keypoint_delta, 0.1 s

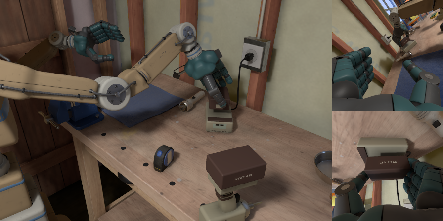R 201 492 990, 55 83 1, 8 -6 99, 105, tips 0 -67 181, 43 64 184, 14 64 184, -14 64 184, -43 64 184. L -237 388 1247, 96 0 -27, -21 65 -73, 93, tips 0 61 181, 43 -57 184, 14 -57 184, -14 -57 184, -43 -57 184. Camera 621, 0 50 87, 100 1 0

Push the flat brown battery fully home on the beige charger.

R505510502500498515502498485t500526499i500488500m500487500r500487500l500488500 L500500500501497504499503497i500500500m500500500r500500500l500500500
